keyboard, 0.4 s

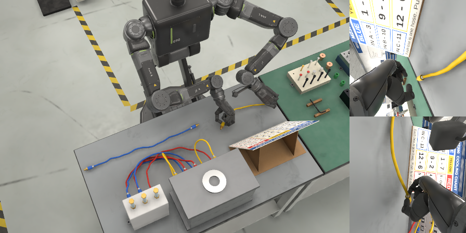R 226 1707 899, -27 71 -65, 92 0 -39, 4, tips 18 33 106, 19 60 108, 6 45 63, -10 43 56, -22 42 51. L 488 1698 1044, 63 71 32, -46 0 89, 12, tips 17 -28 106, 17 -66 107, 6 -44 74, -10 -40 66, -22 -39 60. Base. Camera 1745, -1 87 49, 100 1 0

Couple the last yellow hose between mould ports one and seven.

R> x4 L> a3 f12 s1 e7 x1
